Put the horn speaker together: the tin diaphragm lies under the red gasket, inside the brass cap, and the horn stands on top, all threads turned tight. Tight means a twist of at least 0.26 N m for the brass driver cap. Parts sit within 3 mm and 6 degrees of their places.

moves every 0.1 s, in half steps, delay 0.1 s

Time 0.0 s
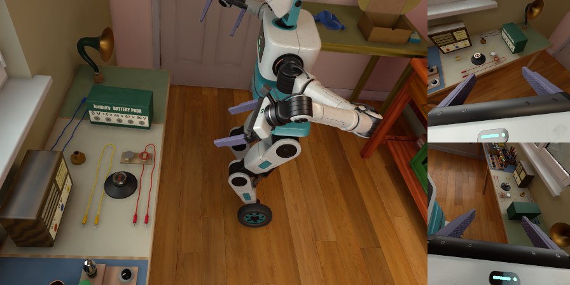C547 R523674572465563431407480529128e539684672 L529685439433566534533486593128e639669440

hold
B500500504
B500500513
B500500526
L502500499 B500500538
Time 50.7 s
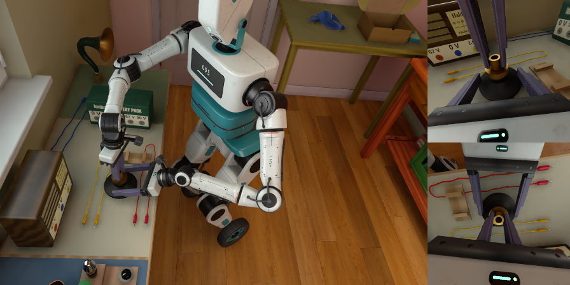C547 R442754435500600500457500410026e441691510 L440763436409540514516501599101e573731405

R497502502500608500500
R497504502499608498500
R498504501500606500500
R498504501500606500500
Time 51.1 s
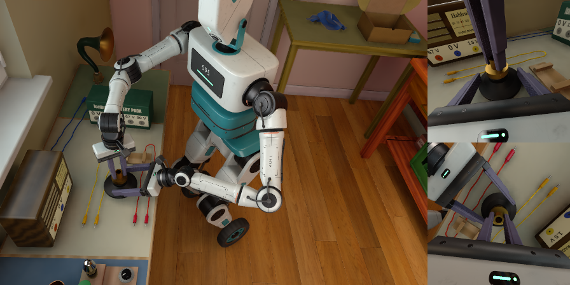C547 R441754435500600500405500468026e441692510 L440763436409540515517501599101e573731404

R500504500500606500500
R500504500498608501500
R500502500500608500500e506518499
R500502500500606500500
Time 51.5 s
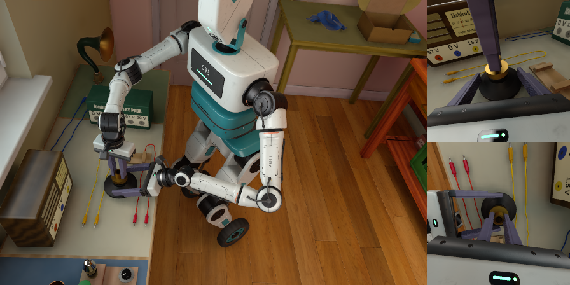C547 R441754436500600500411500545026e442695510 L440763436409539515517501599101e573731404

R499502498500606500500
R499502498500606500500
R499502498500606500500
R499502498500608500500
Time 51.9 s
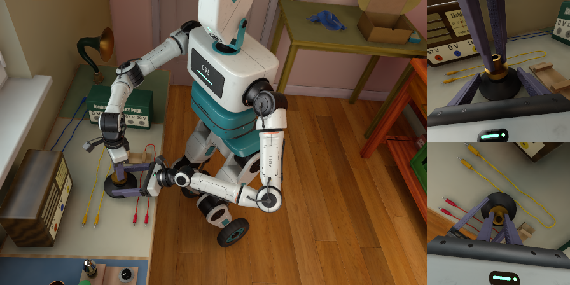C547 R441754435500600500469500595026e443697510 L440763436409539515517501599101e573731404

R499502498500606500500
R497504499500608500500
R497504499499604498500
R500504500499586498500e507518500
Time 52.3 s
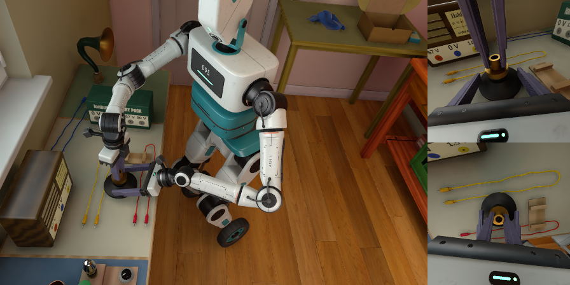C547 R441754435500600500545500589026e444699509 L440763436409539515517501599101e573731404

R498504501500566500500
R498502501500538500500
hold
hold
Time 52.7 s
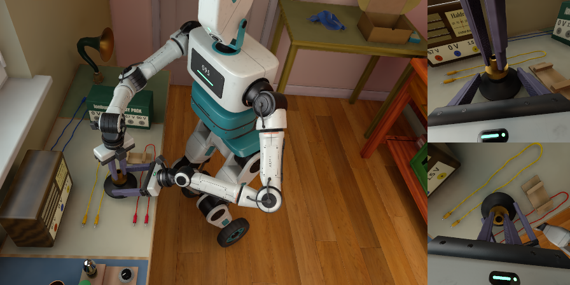C547 R441754435500600500570500571025e446701509 L440763436409539515517501599101e573731404

R498502501499502498521
hold
hold
hold
hold
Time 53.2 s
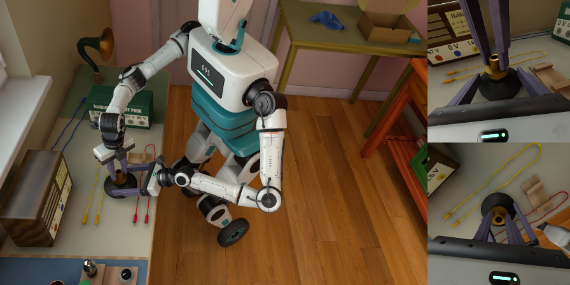C547 R441754436500600500571500571046e445701509 L440763436409539515517501599101e573731404

R501502497500500500500
R499500498 L503522498
R499488498 L503508498
R498472501500498500500 L508490498e506506506
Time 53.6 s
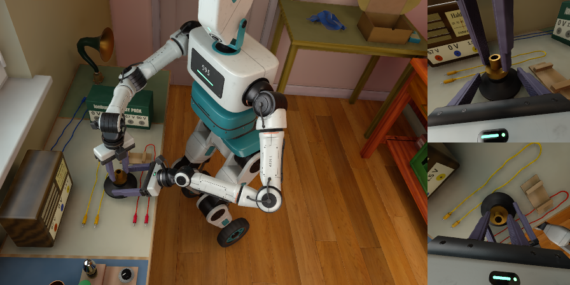C547 R441754436500600500571500571046e445701509 L440763436409540515517501599101e572731404

R498448504497494502500 L534468494e534506510
R495430508493488504500e473462517 L558444491502498499500e560494506
R491436512489482505500e462458530 L565432488e565474491
R489452516487474506500e459468541 L559424490e554456477
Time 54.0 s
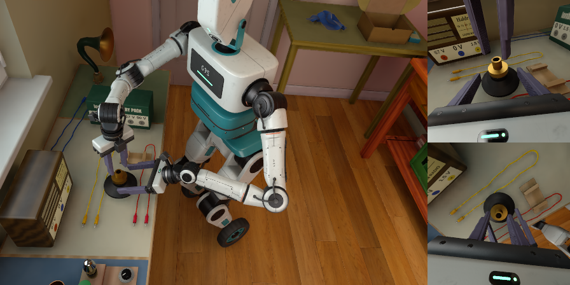C547 R440742436498600496566504575046e440694513 L449755434410542514515500599100e583729404

R488464519486472508500e461476547 L541416494e531452470
R488466519487472510500e464476548 L520410497e505460469
R488470519487472510500e470484547 L509428499
R487470517487472510500 L504454500
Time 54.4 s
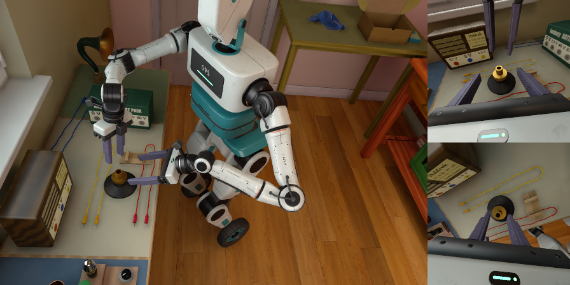C547 R438733441493599484548517586046e432689523 L456736433410542514515500599100e587720398

R489468516487472510500 L502478499
R489468516487474513500 L500494500
R490468518489476513500
R489470516491476512500
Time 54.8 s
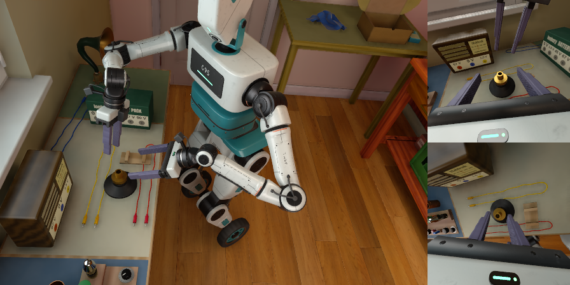C547 R435726445488595473527530592046e427688533 L457732433410542514515500599100e586719397

R490478511492482510500
R495488508494490506500
R498496504
R500500500500498500500
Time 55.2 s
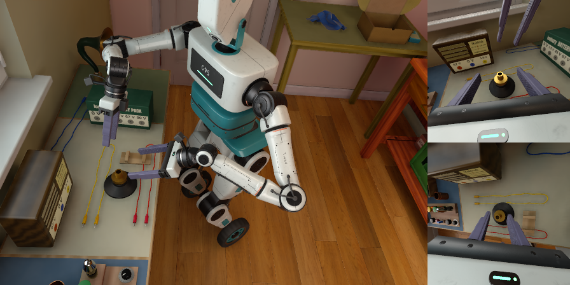C547 R434722447485593466514536592046e425688537 L457732433410542514515500599100e586719397

hold
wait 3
R500500500
R501498502
hold
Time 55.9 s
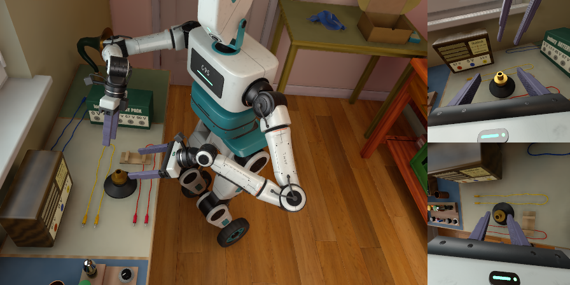C547 R434722447486593466513536592046e425688537 L457732433410542514515500599100e586719397

hold
hold
B500500495
B500500481
R498500501 B500500464
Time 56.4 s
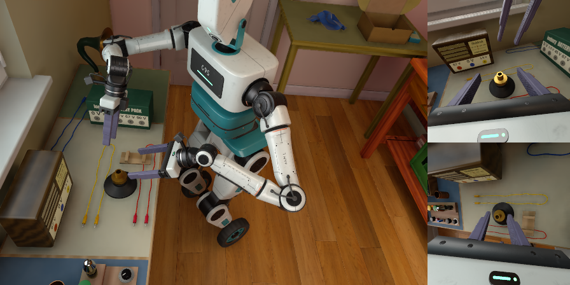C547 R433722448485593466514536592046e426687540 L456732434411542515516500599100e583719396

B500500451
L498500504 B500500445
B500500448
L500500500 B500500458
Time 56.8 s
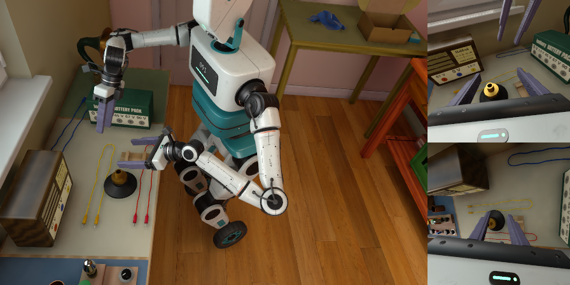C547 R424721466480593469528536589046e431687558 L444732449414542528531500595100e563719392

B500500476
L501500497
R501500497 L502500496
hold
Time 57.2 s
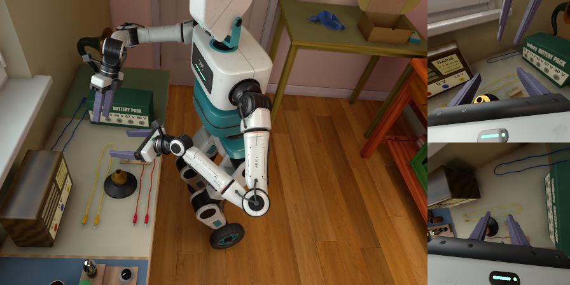C547 R421721474479593470534536587046e433688563 L440732455416542534537500593100e558719391

R500500500
hold
hold
R495496515499496503508 L507508489498502497460
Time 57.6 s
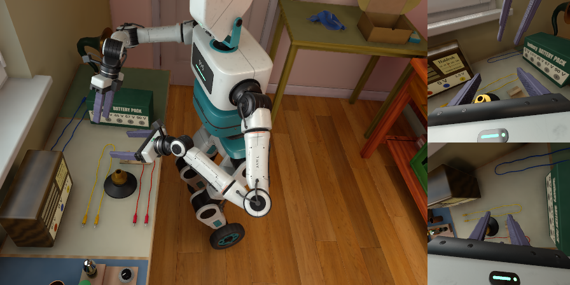C547 R421722473479593470533536587046e433687563 L440732454416542533537500593100e559719391

R490492534497490507500 L519518474498504492460
R484488559494484513500 L533530454494506487460
R477482577494480518500 L544542438490506480460
R473478589494476518500 L552550428488508477500
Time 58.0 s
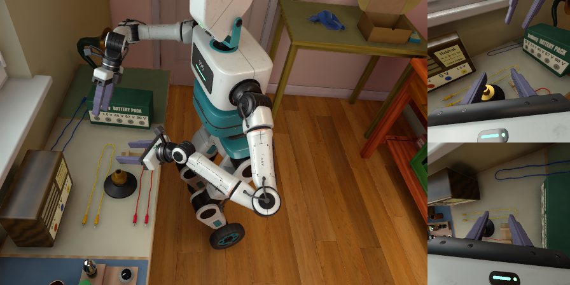C547 R417719485473589464520542589054e433689578 L447739445422552534540500591060e566706385

R471478595495476519500 L555550424489510478500
R469476596495476519500 L552548424489508478500
R470476593495476519500 L549546430489508478500
R470476593498478520500 L537534449492506484500
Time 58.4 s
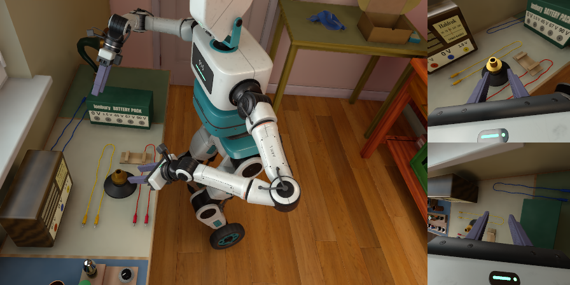C547 R410713507468583455496547588054e442689605 L459749428434567534546500589048e574690382

R470474593498480520500 L523522469495504489500
R468472594498480520500 L512512486
R468474594500480519500
R468474594500480519500
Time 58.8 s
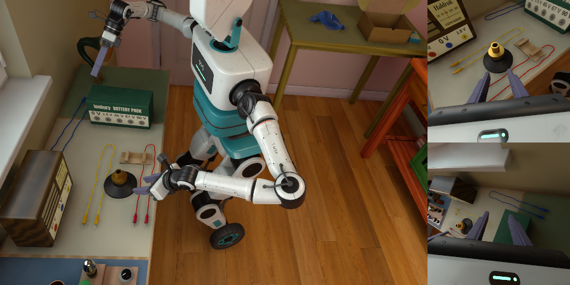C547 R404707528463577448475546585054e457685625 L462752424438570534548500588048e575687382

R468472594500480519500 L500500500
R468472594501482521500
R467472593501482521500
R467472593503482520500
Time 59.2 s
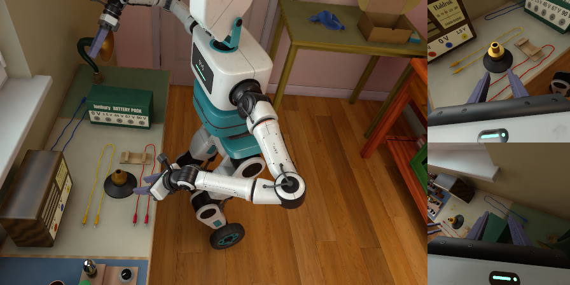C547 R396701549460571442457541580054e474677638 L462752424438570534548500588048e575687382

R467474595503482520500
R468476594501482521500
R468478594502482522500
R469482596502482522500
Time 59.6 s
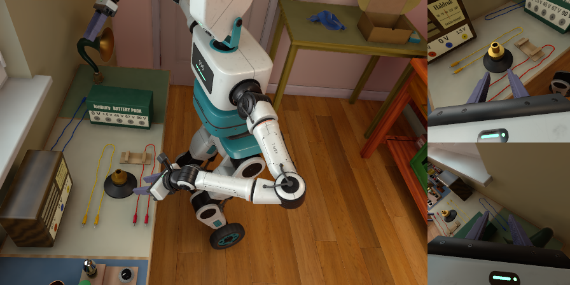C547 R389695570457565437440532573054e484671642 L462752424438570534548500588048e575687382

R469488596501482525500e513502506
R469496596501480528500e509508504
R474504596501480528500
R478520591499482529500
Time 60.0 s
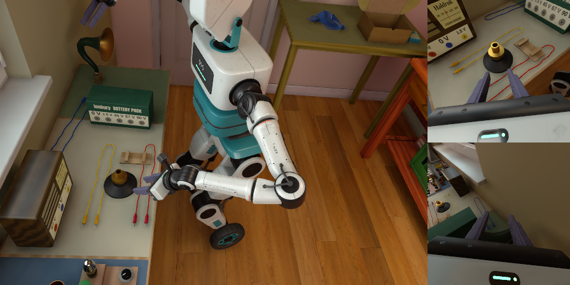C547 R383694592455555430425519563054e486672642 L462752424438570534548500588048e575687382

R480536582497482530500
R486556569497482530500
R494574555497482530500
R497584542494484529500
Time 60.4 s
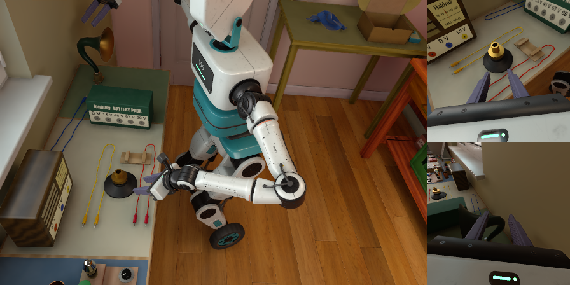C547 R380706607455543422414503551054e483674642 L462752424438570534548500588048e575687382

R495588526493486527500
R481582493495488522500
R471568464498492515500
R474544457500496507500
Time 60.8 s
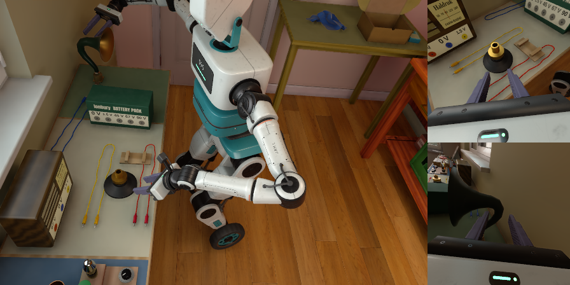C547 R376723607456531416411490544054e473681637 L462752424438571534548500588048e575687382

R482522467
R490506483
R497500495500500500500
hold
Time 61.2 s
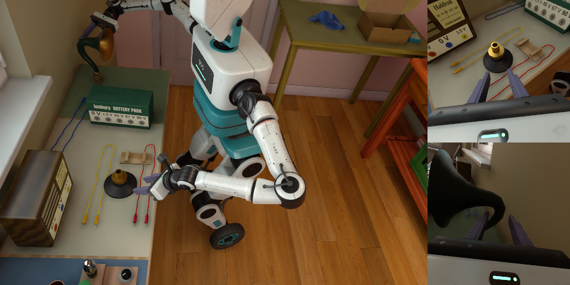C547 R374726602456531416410489543054e471683636 L462752424438571534548500588048e575687382

R500500500
hold
hold
L499500498
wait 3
R495504491
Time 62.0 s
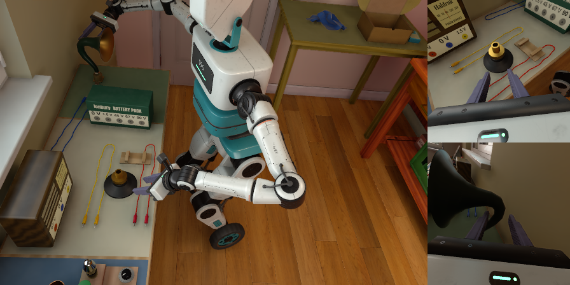C547 R374726602456531416410490543054e471683636 L462752424438571534548500588048e575687382

R489508478
R483512468
R481512465
R483512468
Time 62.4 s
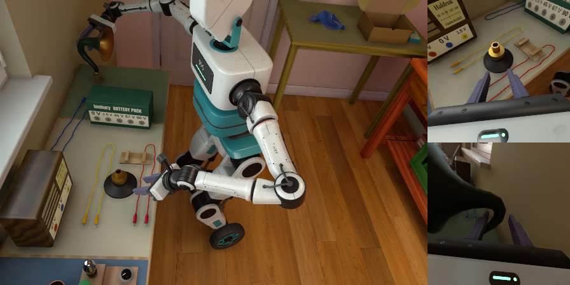C547 R370728596456531416410490543054e469685634 L462752424438571534548500588048e575687382

R488510477
R494504490
R498500497
hold
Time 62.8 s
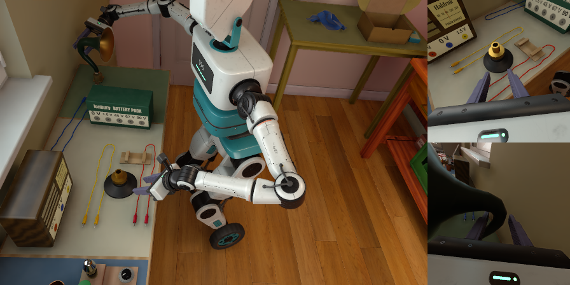C547 R369730593456531416410490543054e468685634 L462752424438571534548500588048e575687382

R500500500500500500470
hold
hold
hold
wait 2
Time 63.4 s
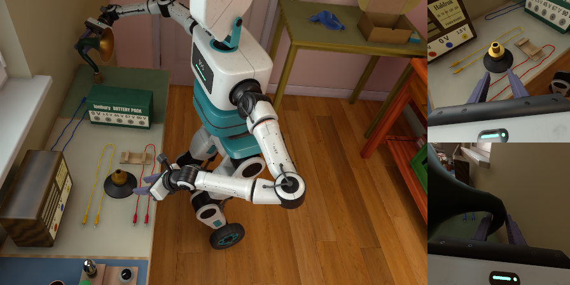C547 R369730593456531416410490543035e468685634 L462752424438570534548500588048e575687382

hold
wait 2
R498484501
R498466501
R500440500
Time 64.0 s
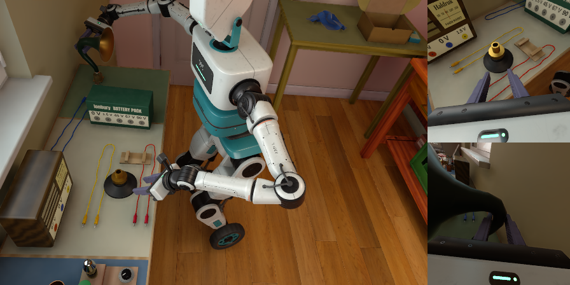C547 R369727593456531416410490543034e469684634 L462752424438571534548500588048e575687382

R501424495
R509422473499498503500
R519428451498496501500
R528436431497494499500
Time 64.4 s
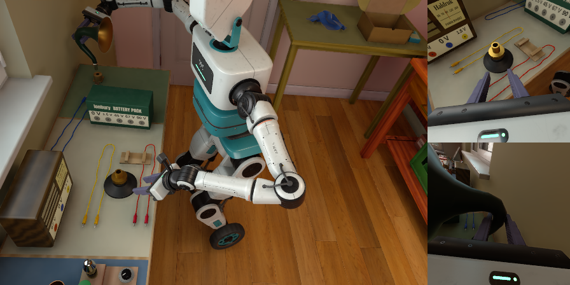C547 R371711587457531415410489542034e474679638 L462752424438571534548500588048e575687382

R534442418497492499500
R536446413498492501500
R536450413498494501500
R536456410498494501500
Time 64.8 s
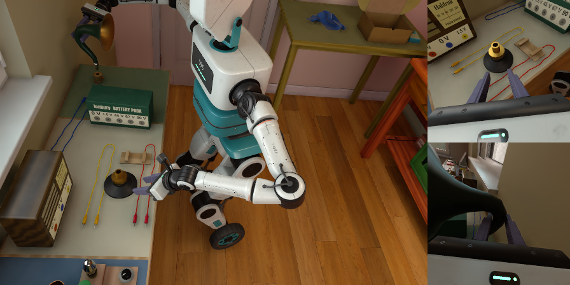C547 R378700568460531413408488538034e479676640 L462752424438571534548500588048e575687382

R536464405499494498500
R535470404499494498500
R537476403
R536482401498496501500
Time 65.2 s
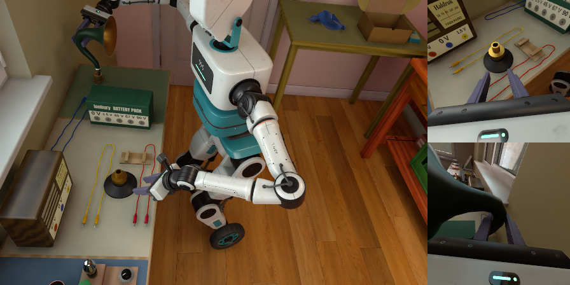C547 R386693547463531412407488535034e478676640 L462752424438571534548500588048e575687382

R536484401
R534488402
R536490401499496498500
R535494399
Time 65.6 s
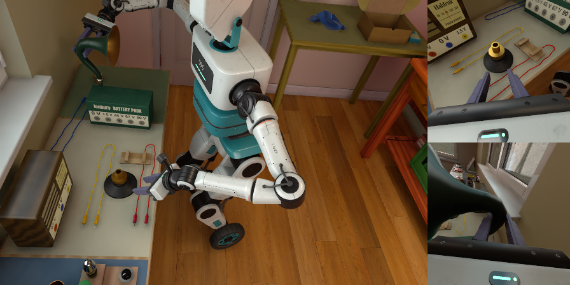C547 R394691524465531411406488533034e471679636 L462752424438571534548500588048e575687382

R533496400e451506469 Le500502500
R536498401500498500500e448500464
R536500401
R536506401499498498500 L500500500
